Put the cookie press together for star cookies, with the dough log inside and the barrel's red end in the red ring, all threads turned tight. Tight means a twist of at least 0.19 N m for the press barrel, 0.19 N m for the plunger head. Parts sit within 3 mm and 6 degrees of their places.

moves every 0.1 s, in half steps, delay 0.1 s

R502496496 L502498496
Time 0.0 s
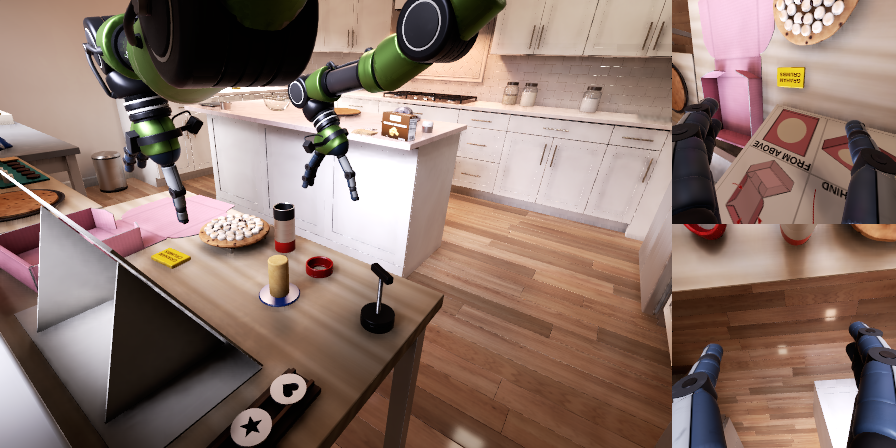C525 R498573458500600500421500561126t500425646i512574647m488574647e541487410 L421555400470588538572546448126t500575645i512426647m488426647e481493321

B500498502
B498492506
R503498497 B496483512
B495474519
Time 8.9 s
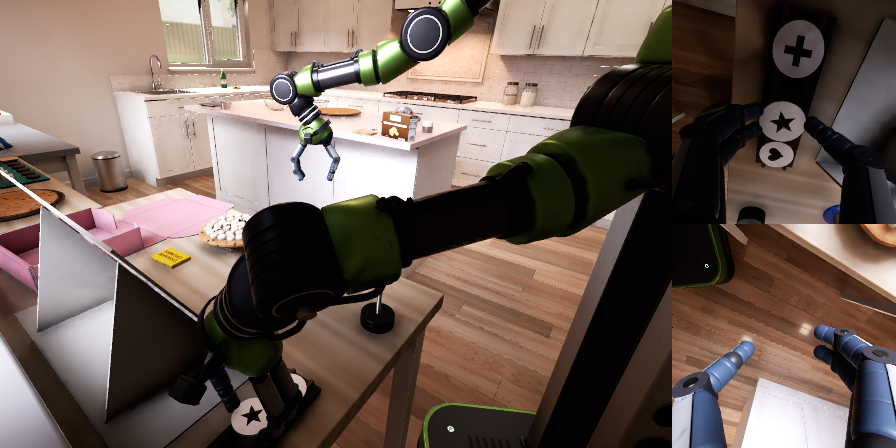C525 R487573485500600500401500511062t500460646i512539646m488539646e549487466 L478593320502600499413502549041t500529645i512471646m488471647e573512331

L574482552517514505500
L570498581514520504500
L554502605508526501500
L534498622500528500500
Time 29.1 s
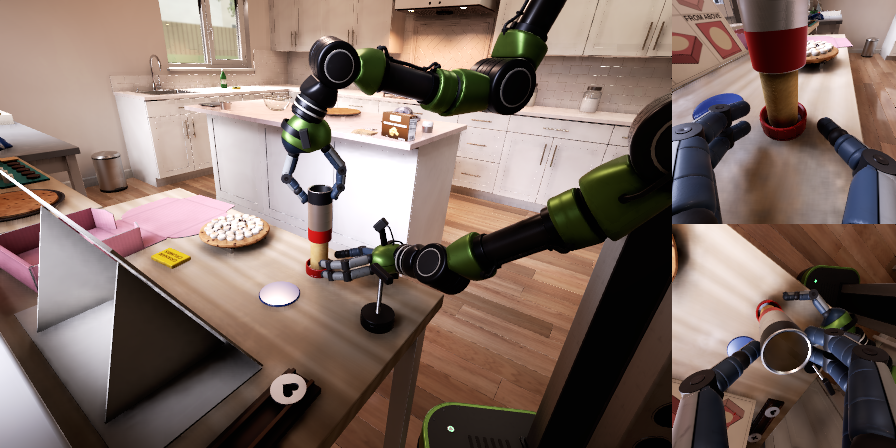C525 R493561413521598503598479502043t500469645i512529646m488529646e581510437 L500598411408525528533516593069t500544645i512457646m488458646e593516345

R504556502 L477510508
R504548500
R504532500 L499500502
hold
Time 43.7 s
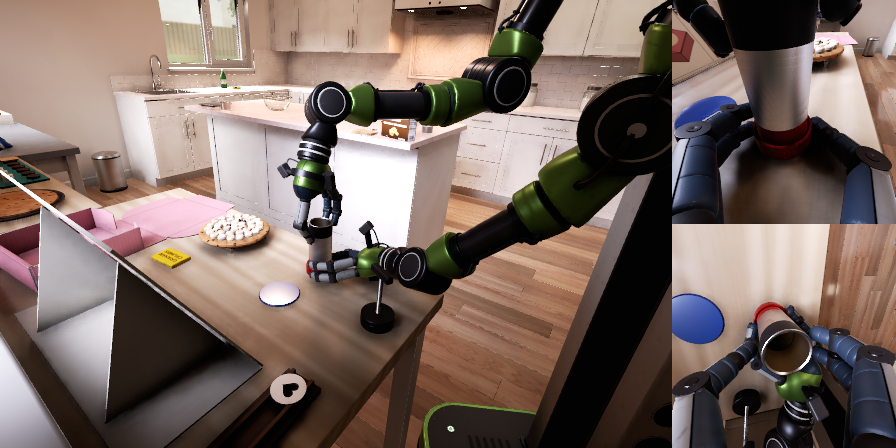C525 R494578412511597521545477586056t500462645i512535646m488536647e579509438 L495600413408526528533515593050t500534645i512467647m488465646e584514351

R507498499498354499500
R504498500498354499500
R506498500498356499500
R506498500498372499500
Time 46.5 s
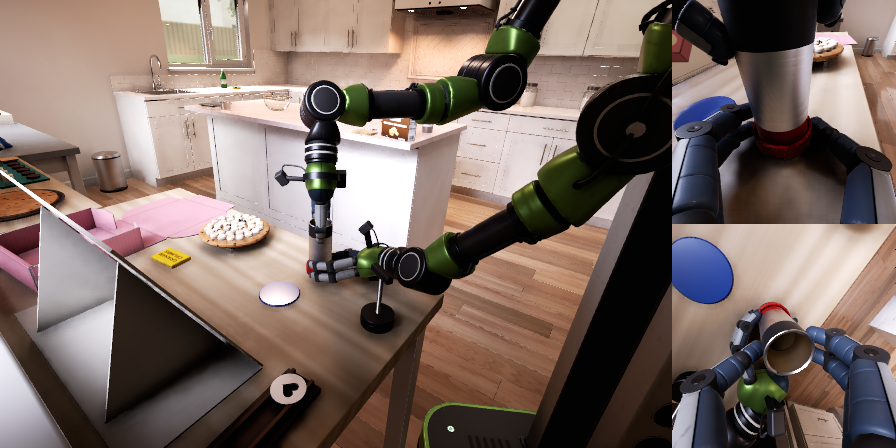C525 R494578412502597523506477597041t500472644i512530646m488530646e577508438 L495600413408526529533515593050t500534645i512467647m488465646e583514351

R499506502499624502500
R499506502501604503500
R502504501502568501500
R504504502502536501500
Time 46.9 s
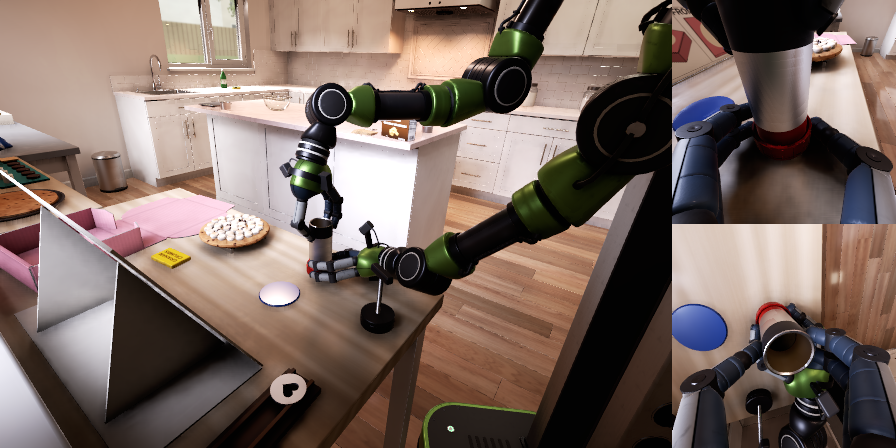C525 R493578412516598516566478572041t500472644i512530646m488530646e579509438 L495600413408526529534515593050t500533645i512467647m488465647e583514351

Lm500517497
hold
hold
Rt500516496i500486497m500486497 Lt500490499i500508498m500512498
Rt500505499i500495499m500495499 Lt500497499i500503499m500504499
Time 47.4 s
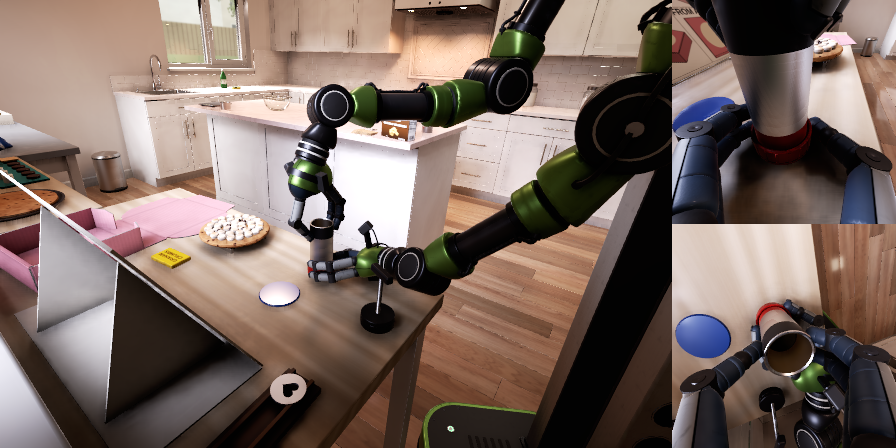C525 R494578412517598514573478565041t500472644i512530646m488530646e580510438 L494600413408526529534515593049t500533644i512468647m488465647e583514351

Rt500499500i500501500m500501500 Lt500501500i500499500m500499500
Rt500498500i500502500m500502500 Lt500502500i500498500m500498500
Rt500497500i500503500m500503500 Lt500503500i500496500m500497500
Rt500496500i500504500m500504500 Lt500504500i500496500m500496500
Rt500493500i500505500m500505500 Lt500508501i500492500m500493500
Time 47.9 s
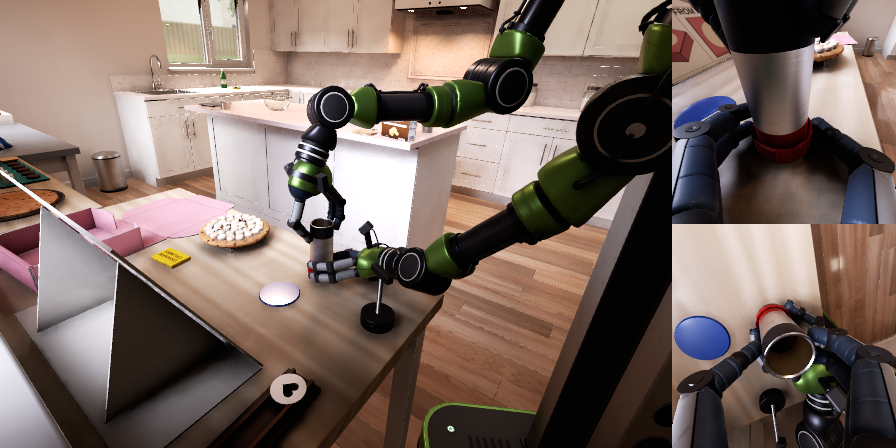C525 R494579412517597515573478565048t500468644i512533646m488533646e580510438 L495600413408526528533515593055t500536644i512465647m488462647e583514351

Rt500493501m500503500 Lm500496500
Rt500496501
hold
L504498500
L515492495
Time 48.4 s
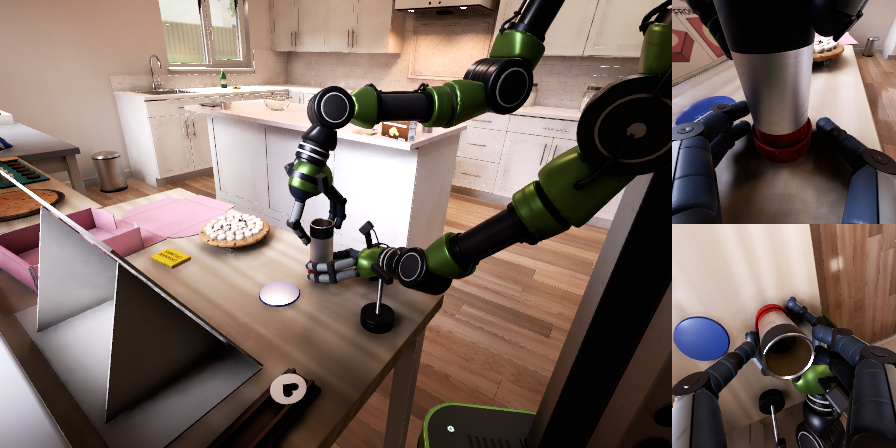C525 R494579412517597515573477564058t500462645i512537646m488537646e580510438 L495600413408526528533515593068t500543645i512458647m488458647e584514351

L530486491
L550476484
L564468481499502502500
L569462485486512512500
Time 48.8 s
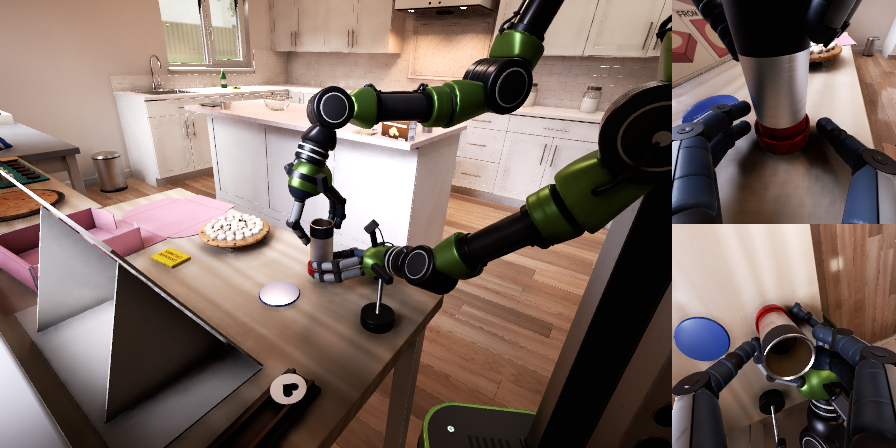C525 R493579412517597515573477565058t500462645i512537646m488537646e580510438 L498599412408526528533516593068t500543645i512458647m488458647e590516347

L566460493473524523500
L558462502454538537500
L551464508441548547500
L544468510432554554500
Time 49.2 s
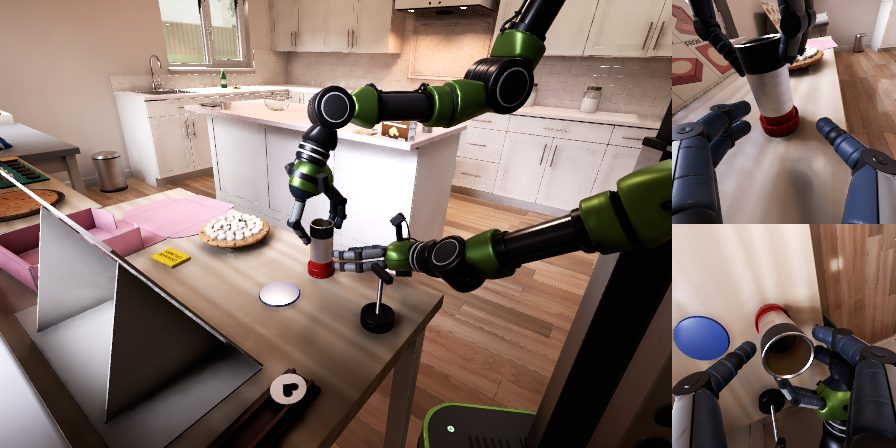C525 R494579412517597515573477565058t500462645i512537646m488537646e580510438 L509592410409521536541531586068t500543645i512458647m488458647e604517337

L542470509426556558500
L540476508423556561500
R503496499 L539478510419558564500
R503480499 L538482512417560565500
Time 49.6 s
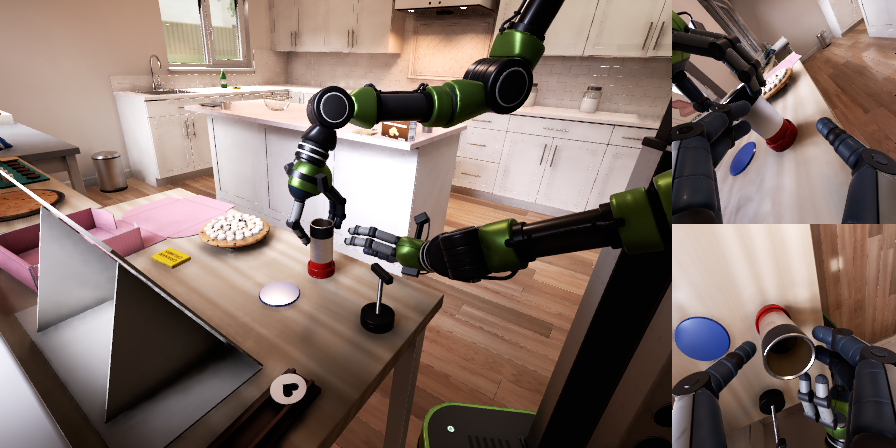C525 R493579412517597515573477565058t500462645i512537646m488537646e580510438 L516587412419512557545574550068t500543645i512458647m488458647e611517332

R502462501 L535486515415562564500
R502440501 L532492516413564563500
R504432500502494501500 L531496515411564563500
R512436492508470506500 L525500513409564562500
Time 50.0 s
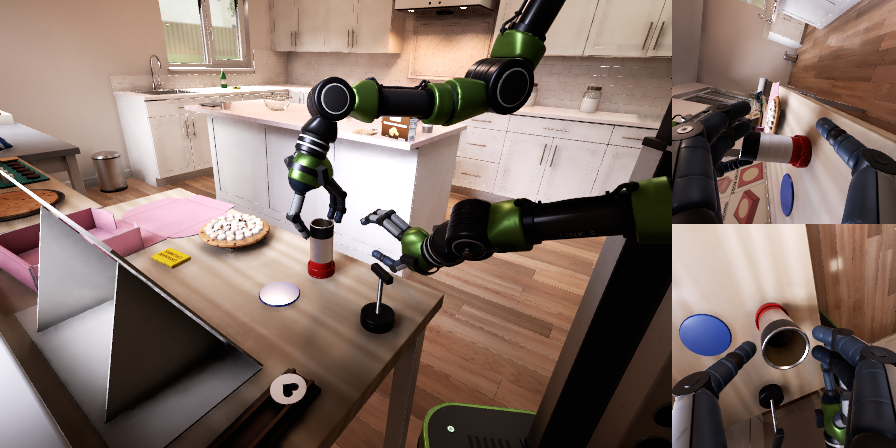C525 R494574412517597515573478565058t500462645i512537646m488537646e580510438 L523585415438517576521598495068t500543645i512458647m488458647e615516329

R522452483516442509500 L521500513409562562500
R528470475524414516500 L513502510409562562500
R530484469526396520500 L511502509412562561500
R527492466529384523500 L507502505412564561500
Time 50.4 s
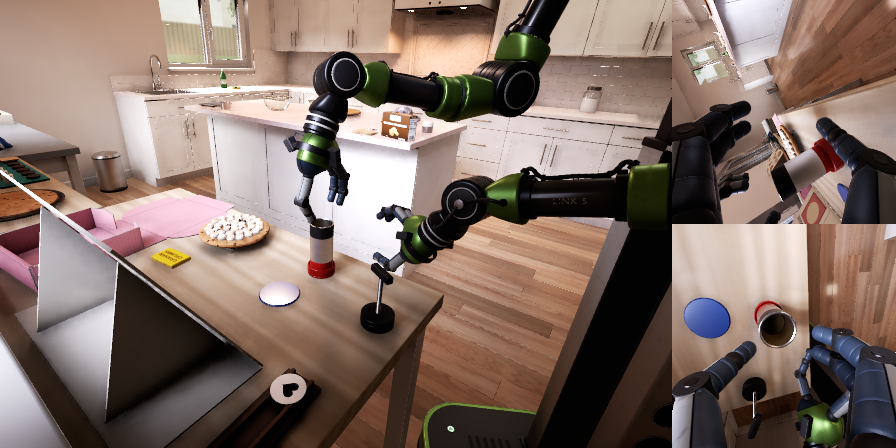C525 R496565410507597525555475580058t500462645i512537646m488537646e584511437 L527586418458541581476581446068t500543645i512458647m488458647e614516328

R525498467530380521500 L505502504410564560500
R522500468530378521500 L501502503408564559500
R520500467529378523500 L499502502408564559500
R521500470529378523500 L498502499409564557500
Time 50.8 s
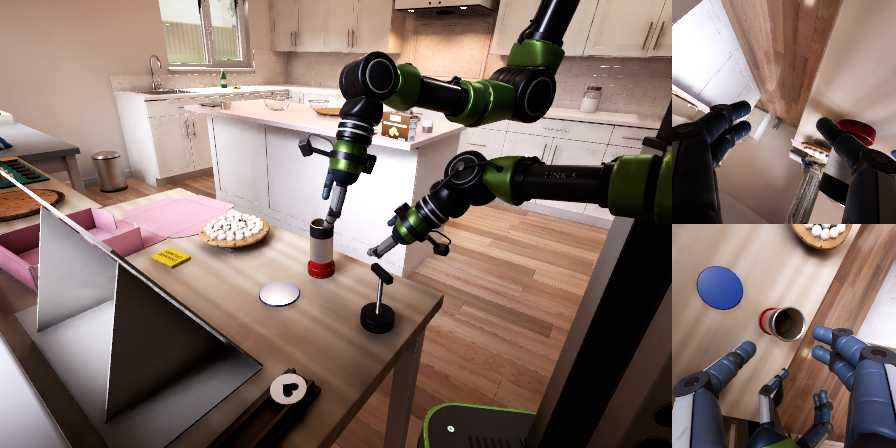C525 R499564405473590535498463593058t500462645i512537646m488537646e593514437 L528587418467567566432532434068t500543645i512458647m488458647e610516329

R522502472530378521500 L497500497410564556500
R524502473529378519500 L496500494408562555500
R524502473529378519500 L494500493406560554500
R524502473530378517500 L494500493406560554500
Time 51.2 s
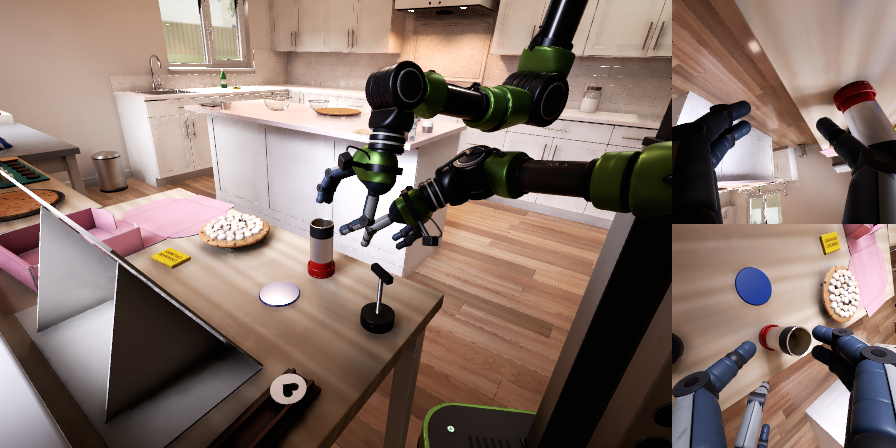C525 R502564400442579518446446564058t500462645i512537646m488537646e601516440 L527587417462584538410476463068t500543645i512458647m488458647e607517332

R524504473530376517500 L494500493404560553500
R523502471530376517500 L495502491404560553500
R522502468528376516500 L495504491404560553500
R521500465528376516500 L498508490403560551500
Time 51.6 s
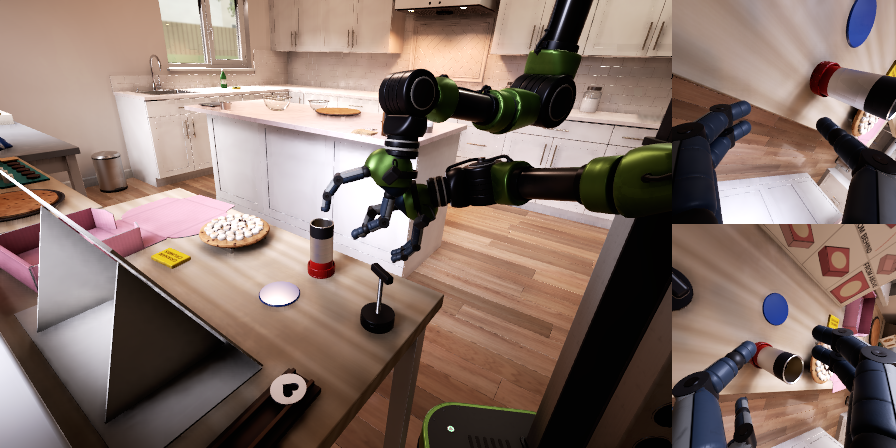C525 R505565395433572485426433505058t500462645i512537646m488537646e606517443 L526588415443582507420443517068t500543645i512458647m488458647e604517336

R518500466530378517500 L498508490403558551500
R518500466530378517500 L496510490403558551500
R518500468530378517500 L496510488403558551500
R519500471531376515500 L496512488406554550500
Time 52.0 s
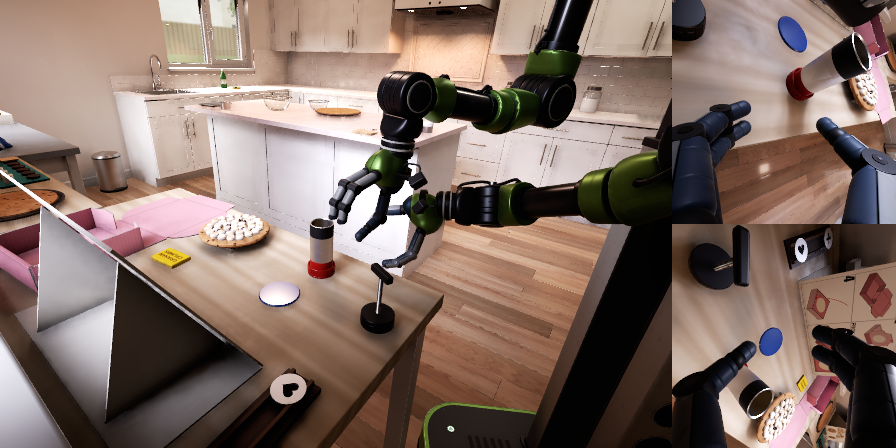C525 R508565388448572453451430448058t500462645i512537646m488537646e606516443 L524588413421560489452450572068t500543645i512458647m488458647e603517339

R518502473531376515500 L498510488412550546500
R519502475532376516500 L499508491430540538500
R518502477532376516500 L501506492447530528500
R519502475531376515500 L500504494470516516500
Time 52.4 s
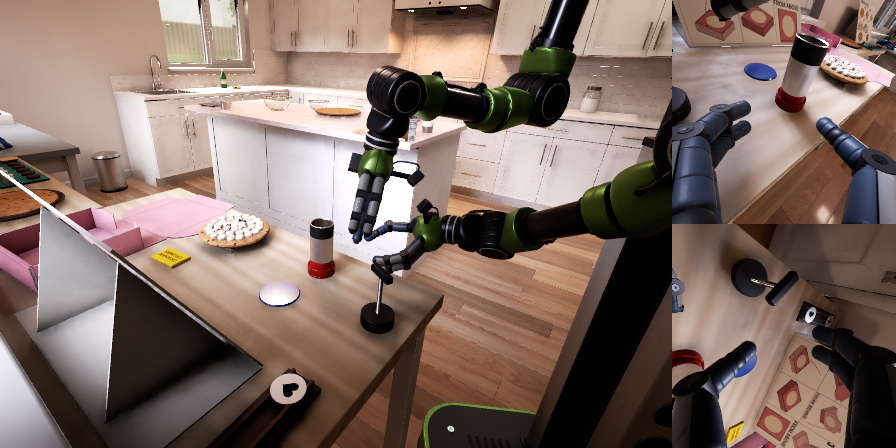C525 R512565383481578440507441420058t500462645i512537646m488537646e601516440 L523590411405530491487488598068t500543645i512458647m488458647e602517340

R519502475531378513500 L501502498486508507500
R518502473529378514500
R519502471529376514500
R517502470529376514500
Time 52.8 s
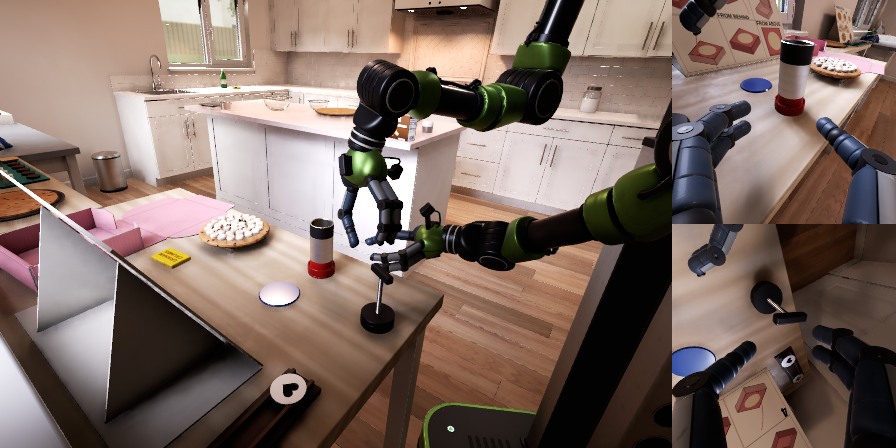C525 R515566379514588454565457437058t500462645i512537646m488537646e594514436 L523590410403522495495501600068t500543645i512458647m488458647e602517340

R518502468529378514500
R517502470529382514500 L503498499
R518502473527390513500
R516500478521410511500
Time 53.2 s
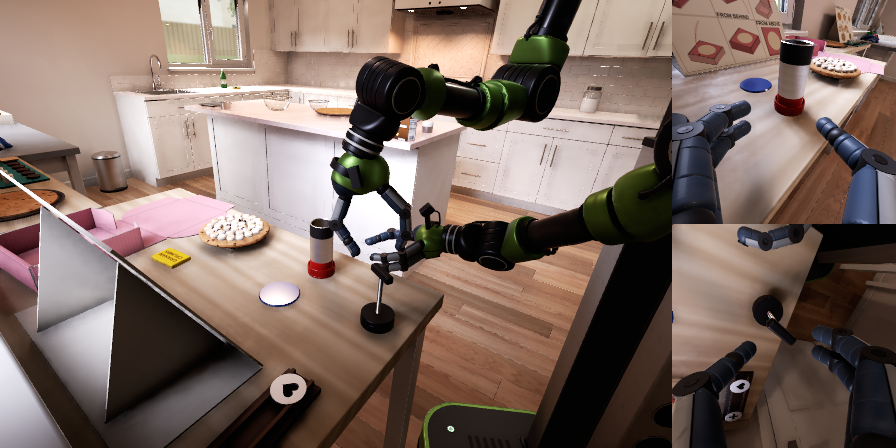C525 R518567375529595486595470490058t500462645i512537646m488537646e590512430 L523590410403522495495500600068t500543645i512458647m488458647e602517339

R512500486516434509500
R508500492508462506500
hold
hold
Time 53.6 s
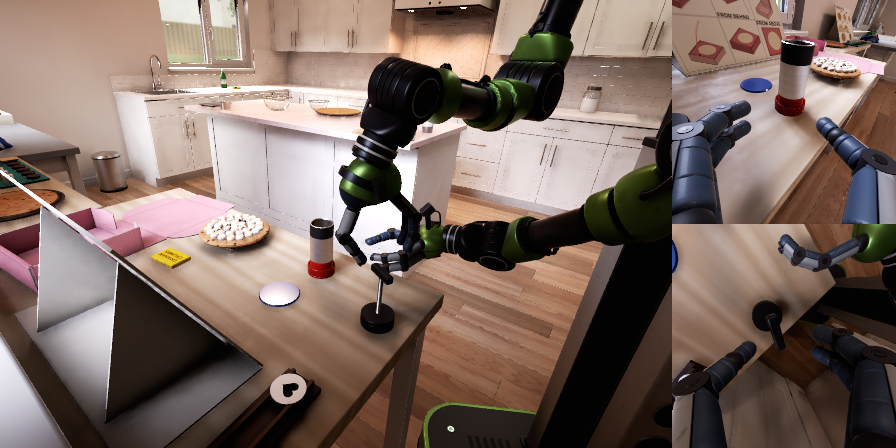C525 R520567372525597508592474529058t500462645i512537646m488537646e590511427 L523590410403522495495500600068t500543645i512458647m488458647e603517339

hold
R502498501500500500500
hold
R502504501500494500500t500508500i500492500m500492500
R502514501498486499500t500512500i500488500m500488500
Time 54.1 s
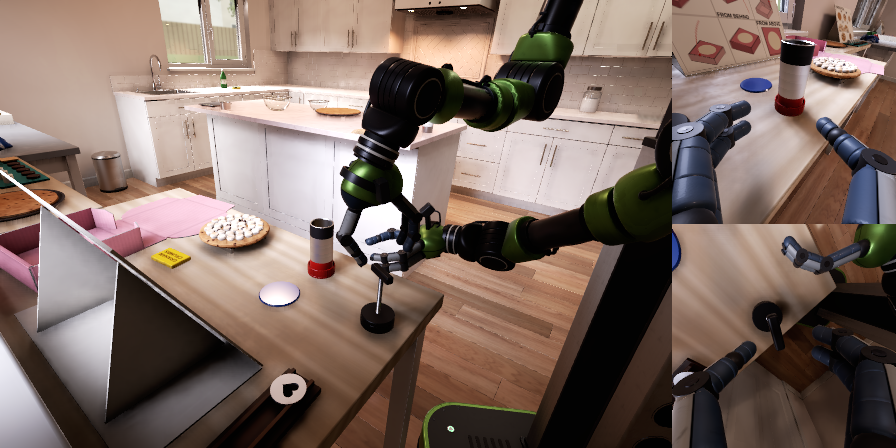C525 R520567372524597509591474531057t500462645i512537646m488536646e590511427 L523590410403522495495500600068t500543645i512458647m488458647e603517339

R502528501498480499500t500512500i500488500m500488500
R503542499498482499500t500502500i500498500m500498500
R504548500498486499500t500509498i500493499m500493499
R503544499t500501500i500499500m500499500
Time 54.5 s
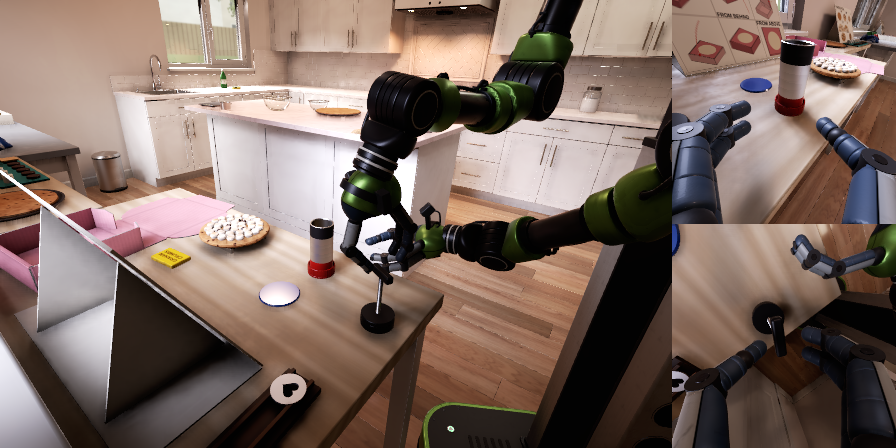C525 R520572372524596511588474540037t500473645i512527646m488526646e590511427 L523590410403522495495500600068t500543645i512458647m488458647e603517339

R502532501t500510497i500492498m500492498
Rt500500501i500498501m500499501
Rt500505499i500496499m500496499
Rt500497502i500501501m500501501
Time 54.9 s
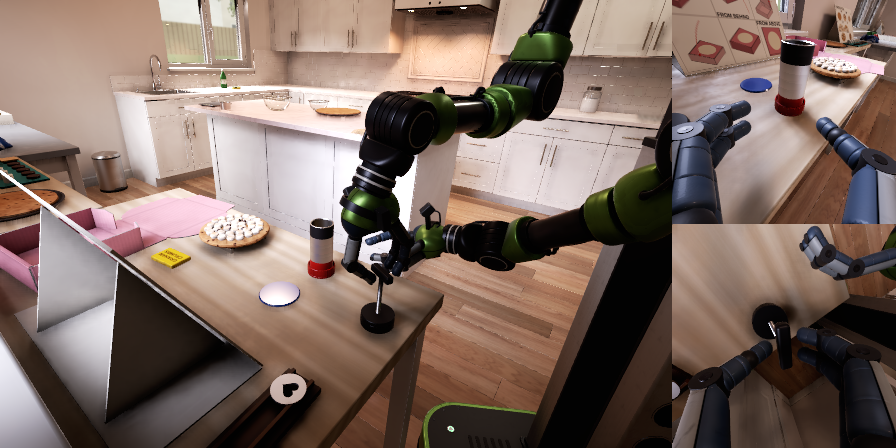C525 R520578372524596511587474542026t500479644i512522646m488522646e589511427 L523590410403522495495500600068t500543645i512458647m488458647e603517339

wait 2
Rt500504500i500496500m500496500
Rt500505500i500496500m500496500
Rt500505500i500496500m500496500
Rt500505500i500496500m500496500
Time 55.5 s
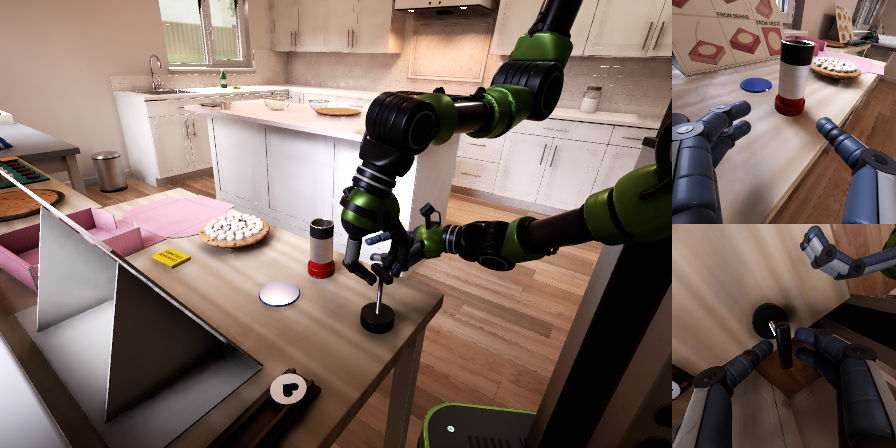C525 R520578372524597511587474542021t500481645i512519646m488519646e590511427 L523590410403522495495500600068t500543645i512458647m488458647e603517339

Rt500505500i500496500m500496500
Rt500505500i500496500m500496500
Rt500505500i500496500m500496500
Rt500500499i500496500m500495500
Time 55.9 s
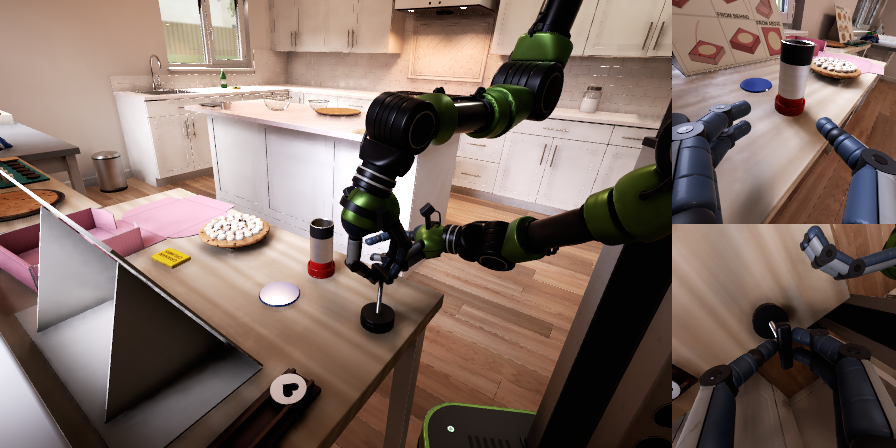C525 R520578372524597511587474542013t500485646i512515646m488515646e590511427 L523590410403522495495500600068t500543645i512458647m488458647e603517339

Rt500506498i500497499m500496499
Rt500512495i500492497m500492497
Rt500517492i500489495m500490495
Rm500489495
